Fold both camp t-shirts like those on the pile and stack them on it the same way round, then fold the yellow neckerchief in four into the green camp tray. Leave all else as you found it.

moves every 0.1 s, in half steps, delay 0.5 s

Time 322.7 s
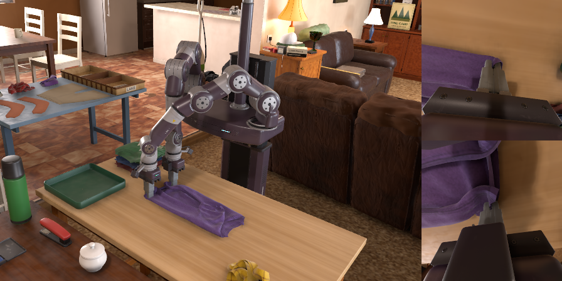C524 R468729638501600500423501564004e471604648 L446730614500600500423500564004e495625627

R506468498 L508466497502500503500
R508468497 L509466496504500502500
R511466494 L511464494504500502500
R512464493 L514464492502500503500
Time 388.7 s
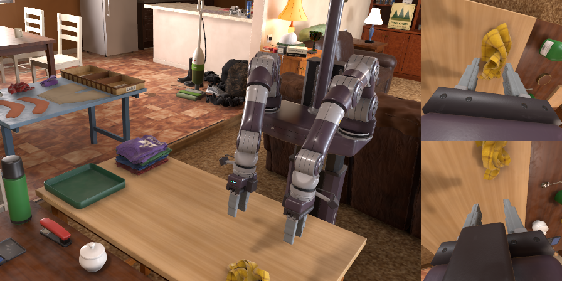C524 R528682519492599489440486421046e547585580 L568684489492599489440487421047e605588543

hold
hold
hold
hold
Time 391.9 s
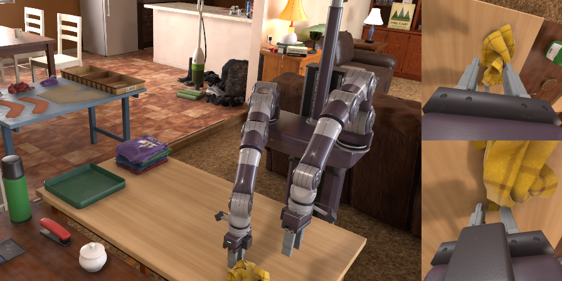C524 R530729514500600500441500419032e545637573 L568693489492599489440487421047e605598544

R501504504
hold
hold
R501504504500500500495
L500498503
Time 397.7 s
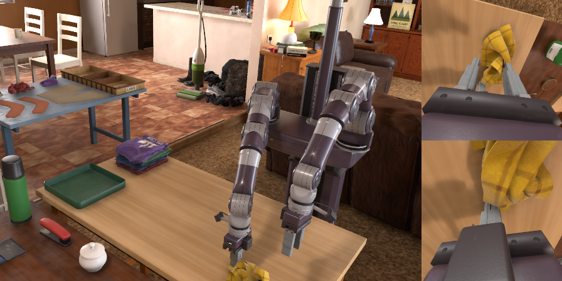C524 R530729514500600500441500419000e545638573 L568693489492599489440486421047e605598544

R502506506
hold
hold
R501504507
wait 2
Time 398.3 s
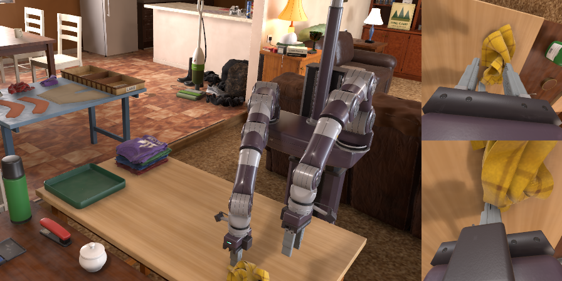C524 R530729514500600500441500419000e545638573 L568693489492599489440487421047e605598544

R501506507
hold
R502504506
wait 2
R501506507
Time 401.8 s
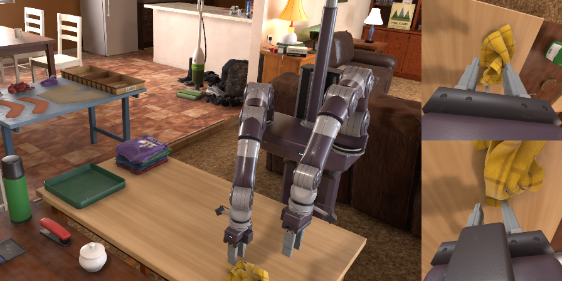C524 R531723514500600500441500419038e542621567 L568694489492599489440486421047e603593542

hold
hold
hold
L500498503
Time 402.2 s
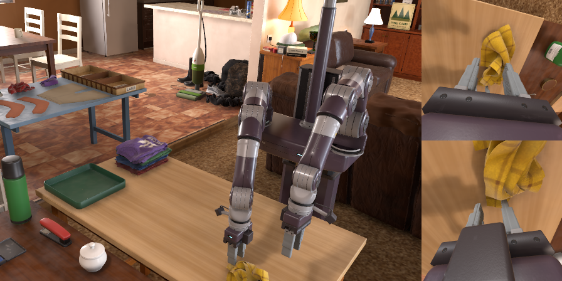C524 R531723514500600500441500419038e541620565 L568694489492599489440487421047e602593541

hold
hold
hold
R495504496500510500495
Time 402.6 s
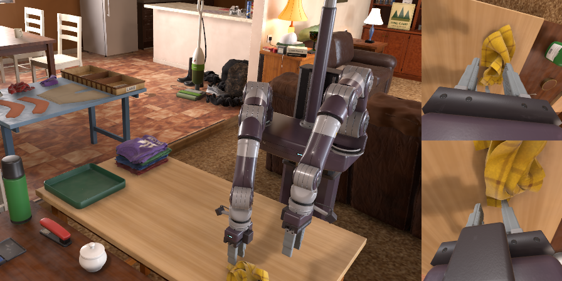C524 R531723514500600500441500419038e541620565 L568693489492599489440487421047e602592541

R490508490500520500492
R493512491500518500500
R496514495500514500500
R497516500
R498516501
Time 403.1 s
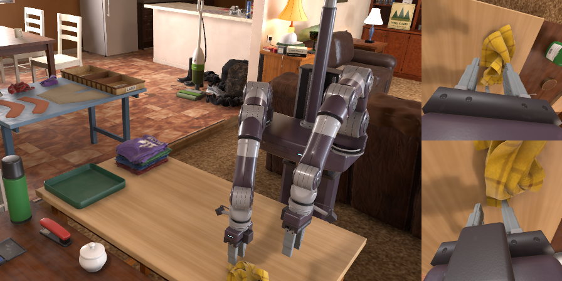C524 R531723514500600500440500420038e541621565 L568693489492599489440487421047e602592541

R500510503
hold
hold
hold
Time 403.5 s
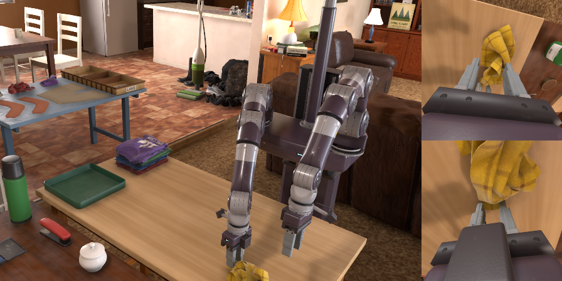C524 R529726512500600501431501428030e540625565 L568693489492599489440487421047e602592541

R500498503498500501497
R500500503
R502504503
R501504502
R500506503
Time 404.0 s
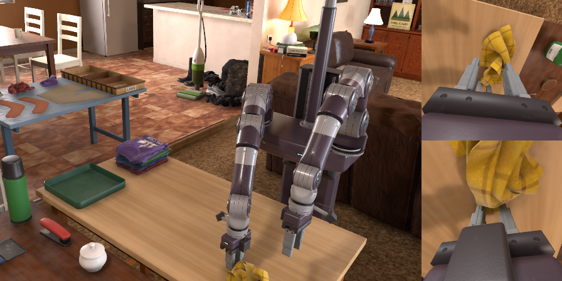C524 R529728512500600500431500428030e540628565 L568693489492599489440487421047e602592541

hold
R501504504502500499496
hold
hold
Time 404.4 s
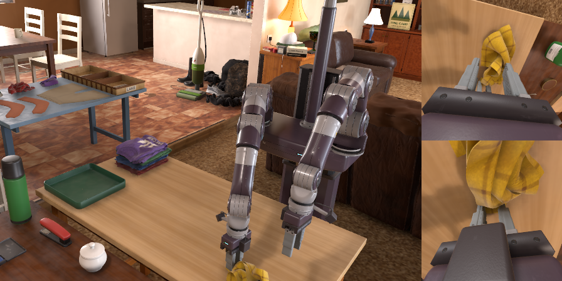C524 R529729512500600500431499428027e540628565 L568693489492599489440487421047e602592541

hold
R501506507502500499496
R499504506
R501504507502500499495
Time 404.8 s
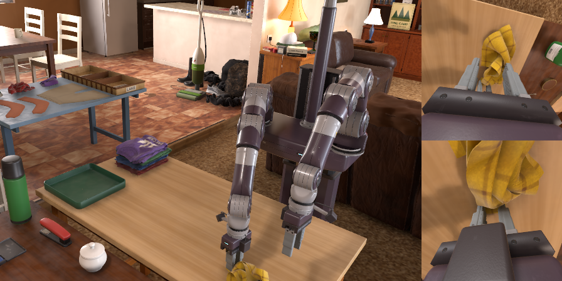C524 R529729512500600500430499428025e540628565 L568693489492599489440486421047e602593541

hold
R502504506500500500496
hold
R502506506502500499495
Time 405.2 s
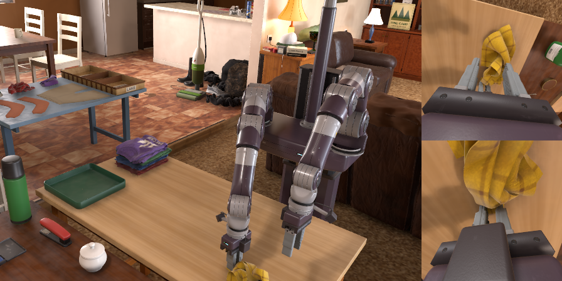C524 R529729511500600499430499428019e540628565 L568693489492599489440487421047e602593541

R502504506502500499495
hold
R501506507
hold
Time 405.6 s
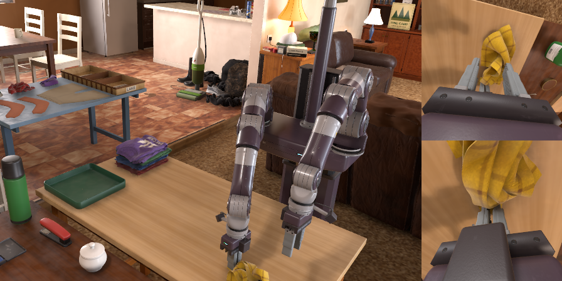C524 R529729511500600499430499428011e540628565 L568693489492599489440487421047e602593541

hold
R501504507
hold
hold
R502506506
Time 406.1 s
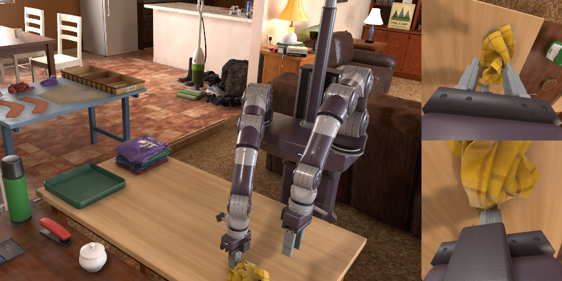C524 R529729511500600499430499428001e540628565 L568693489492599489440487421047e602593541

hold
hold
R501504507
hold
hold
R502506506
hold
hold
R501504507
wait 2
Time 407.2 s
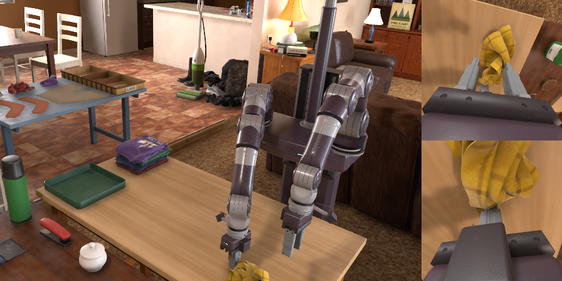C524 R529729511500600499430499428001e540628565 L568693489492599489440487421047e602593541

R502506506
hold
hold
R501504507
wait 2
R502506506
hold
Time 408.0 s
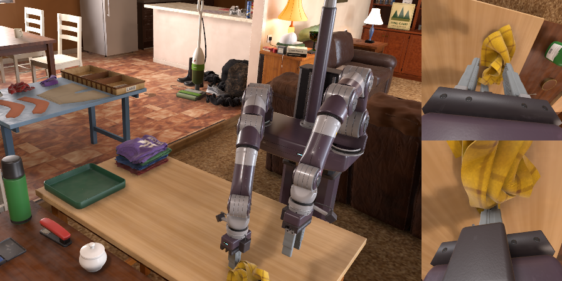C524 R529729511500600499430499428001e540628565 L568693489492599489440487421047e602593541

hold
R501504507
hold
R502506506
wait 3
R502504506
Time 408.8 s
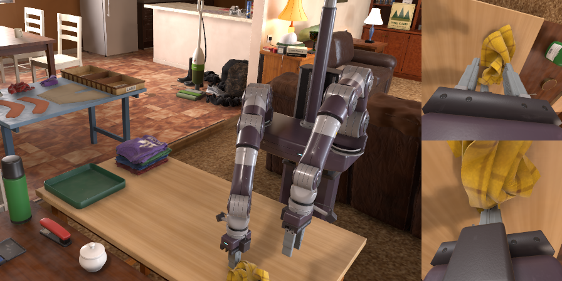C524 R529729511500600499430499428001e540628565 L568693489492599489440487421047e602593541

hold
hold
R501506507
hold
R502504506
hold
hold
R501506507
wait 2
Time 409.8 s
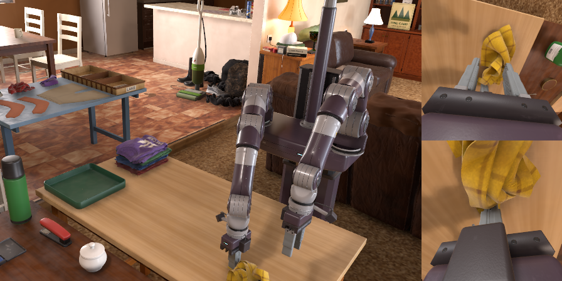C524 R529729511500600499430499428001e540628565 L568693489492599489440487421047e602593541

hold
R502504506
hold
hold
R501506507
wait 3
R502504506
hold
hold
R501494504500500500500
R501490507501500502511
R502486506498500504500
R503486508495500504517
R505486509495500504500
R505488509496500505500
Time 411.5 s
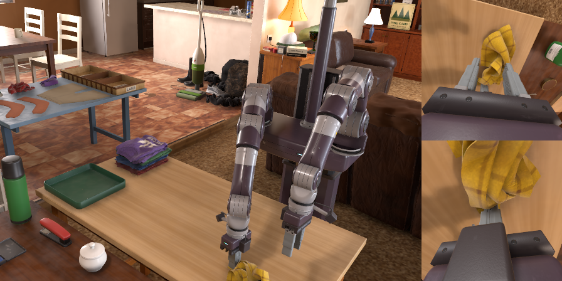C524 R529729511500600499430499428001e540628565 L568693489492599489440487421047e602593541

hold
hold
hold
hold
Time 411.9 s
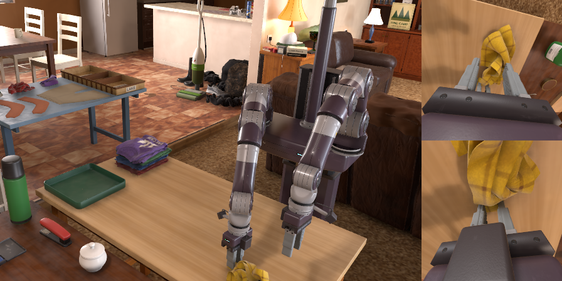C524 R529727513497600497430496428027e541622565 L568693489492599489440487421047e602592541

R500504503498500501500
R500510503497500502500
R501512504496500501500
R501510504496500501500
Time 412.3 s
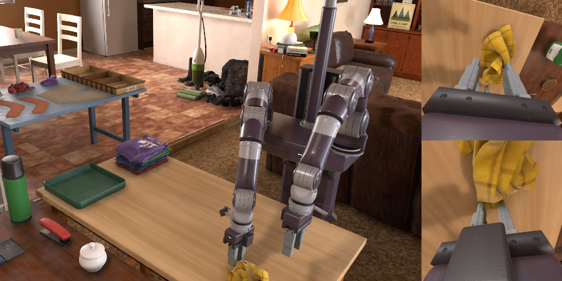C524 R530726513495600496430494428027e542621565 L568693489492599489440487421047e602592541

R500506503
hold
hold
hold
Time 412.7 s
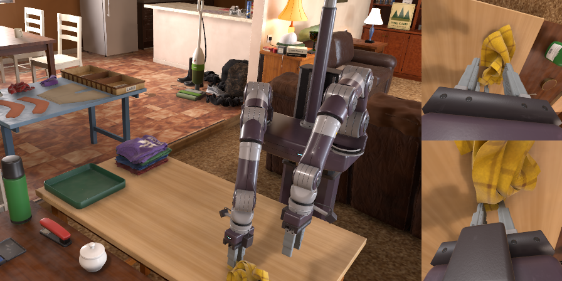C524 R530727513494600495431493428027e542622565 L568693489492599489440487421047e602592541

hold
hold
R500500503
R500504503
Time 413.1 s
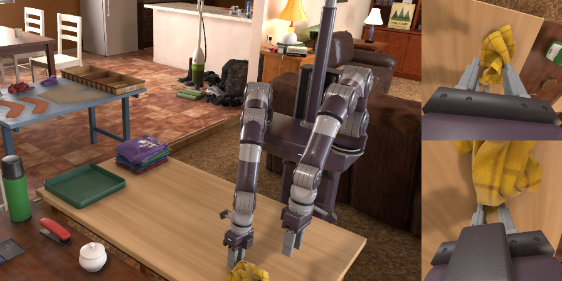C524 R530729513494600493431491429027e542623565 L568693489492599489440487421047e602592541

R500506503
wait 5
R500504503
hold
hold
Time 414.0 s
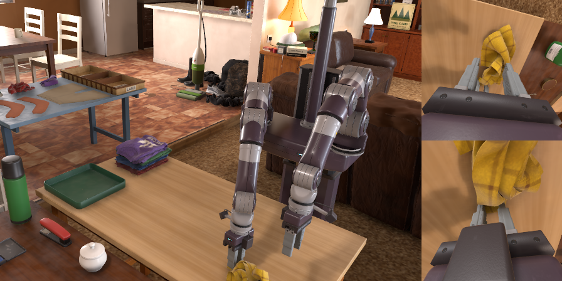C524 R530729513494600493431491429027e542623565 L568693489492599489440487421047e602593541

hold
hold
R500506503500500500500
R500506503502500499500
R500504503503500498500
R498504501505500496500
hold
R500504503
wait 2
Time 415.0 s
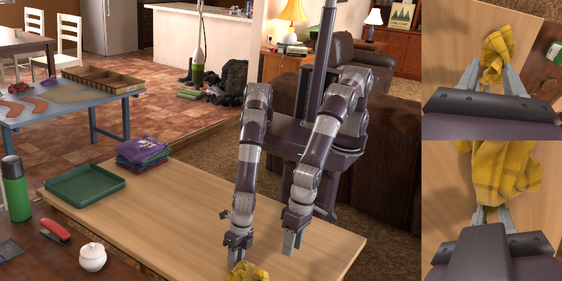C524 R530729513495600495431493428026e542623565 L568693489492599489440486421047e602593541

hold
R500506503
hold
R500504503
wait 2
R500504503500500500500
R500506503502500499500
R500506503503500498500
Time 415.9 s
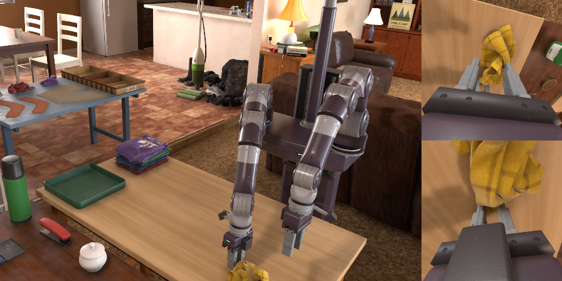C524 R530729513497600497430496428027e541625565 L568693489492599489440487421047e602593541

hold
hold
hold
hold
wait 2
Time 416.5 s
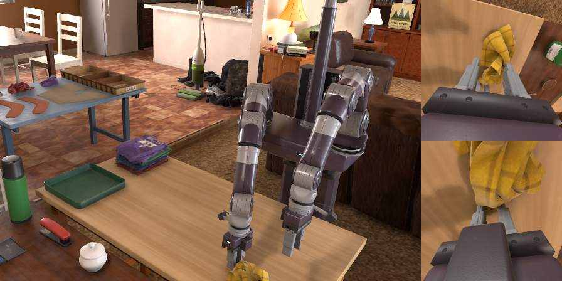C524 R530729513498600498430498428027e541626565 L568693489492599489440486421047e602593541

R500506503
hold
hold
R500506503498500501494
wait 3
R500506503500500500497
hold
hold
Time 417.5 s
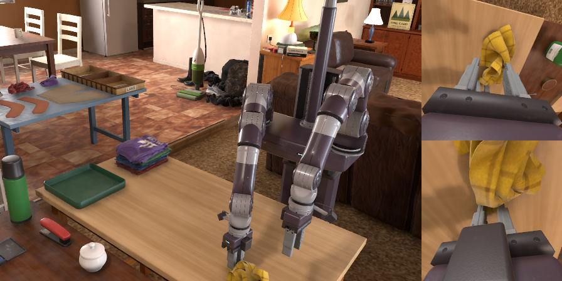C524 R530729513498600498430498428021e541626565 L568693489492599489440487421047e602593541

hold
R500506503498500501495
hold
hold
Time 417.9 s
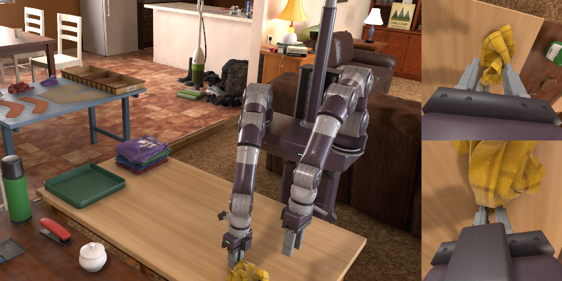C524 R530729513499600498430498428018e541626565 L568693489492599489440487421047e602593541

R500504503
R500506503500500500496
hold
hold
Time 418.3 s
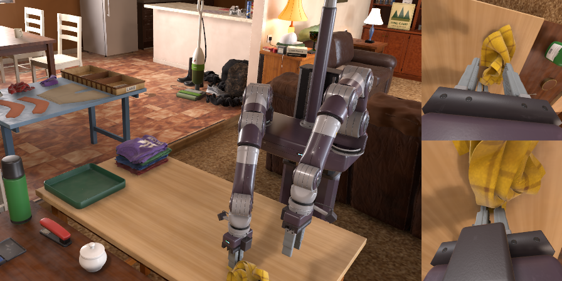C524 R530729513499600498430498428014e541626565 L568693489492599489440486421047e602593541

hold
R500504503498498501495
R500506503498498501495
R500506503500500500500
hold
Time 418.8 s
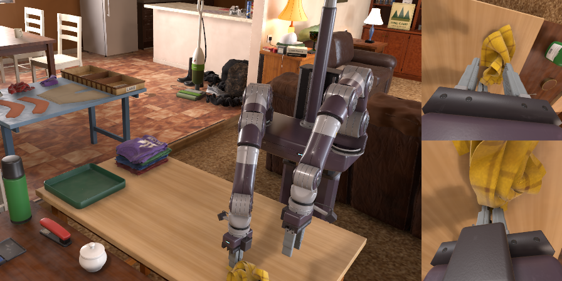C524 R530729513499600498430498428010e541626565 L568693489492599489440487421047e602593541

hold
hold
hold
hold
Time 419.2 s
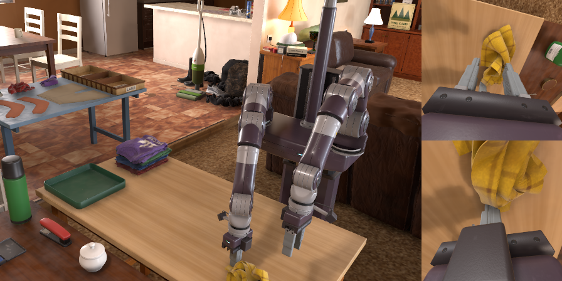C524 R530729513499600498431497428000e541626565 L568693489492599489440487421047e602593541

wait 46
R500494503
R501488504500500500511
R501486504
R501484504501498502529
R501482502
R500486500502498499519
R499488498
